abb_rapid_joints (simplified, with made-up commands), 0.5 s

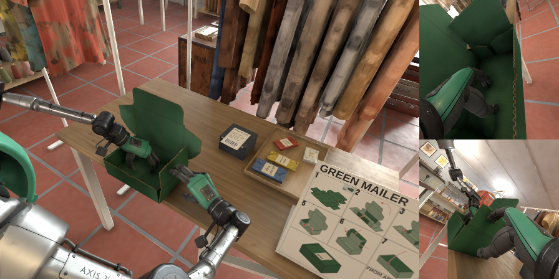R joints 18 50 -36 62 -19 80 60, 424 -251 94, 23 81 -53, 15 51 84, 78, tips 15 1 125, 24 95 125, 6 92 125, -10 40 66, -22 39 60. L joints 58 22 -88 82 56 -38 6, 456 -62 17, 0 0 -100, -50 86 0, 53, tips 15 -13 124, 23 -81 125, 6 -81 125, -9 -41 65, -22 -39 58. Torso joints 343. Base. Camera 26 -529 714, 68 32 -66, 49 -87 7
T_ROB_R: MoveAbsJ [18.0,50.1,-36.2,62.1,-19.3,79.6,60.0], v10, fine, tool0;
T_ROB_R: g_MoveTo 77.8;
T_ROB_R: Set_thumb [14.8,1.1,124.5];
T_ROB_R: Set_index [23.5,95.4,125.4];
T_ROB_R: Set_middle [6.5,92.4,125.4];
T_ROB_R: Set_ring [-9.9,39.9,66.2];
T_ROB_R: Set_little [-21.6,39.0,59.6];
T_ROB_L: MoveAbsJ [57.9,22.3,-87.9,82.2,55.9,-38.4,5.6], v10, fine, tool0;
T_ROB_L: g_MoveTo 53.2;
T_ROB_L: Set_thumb [15.2,-12.9,124.1];
T_ROB_L: Set_index [23.0,-81.4,125.0];
T_ROB_L: Set_middle [5.7,-80.8,124.9];
T_ROB_L: Set_ring [-9.5,-40.9,64.5];
T_ROB_L: Set_little [-21.7,-39.5,58.1];
Set_torso [343.3];
Set_base [0.0,0.0,0.0];

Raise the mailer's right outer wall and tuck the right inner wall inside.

T_ROB_R: MoveAbsJ [18.7,49.5,-36.5,61.0,-19.6,80.0,60.1], v10, fine, tool0;
T_ROB_R: g_MoveTo 76.1;
T_ROB_R: Set_thumb [14.9,1.2,124.5];
T_ROB_R: Set_index [23.5,91.8,125.5];
T_ROB_R: Set_middle [6.4,92.5,125.4];
T_ROB_R: Set_ring [-10.0,39.7,66.3];
T_ROB_R: Set_little [-20.9,39.0,59.8];
T_ROB_L: MoveAbsJ [56.9,22.1,-88.5,80.8,56.0,-37.0,4.6], v20, fine, tool0;
T_ROB_L: g_MoveTo 54.8;
T_ROB_L: Set_thumb [15.4,-12.0,124.6];
T_ROB_L: Set_index [23.3,-82.3,125.1];
T_ROB_L: Set_middle [6.0,-81.6,125.1];
T_ROB_L: Set_ring [-9.5,-40.8,64.0];
T_ROB_L: Set_little [-21.4,-39.4,57.5];
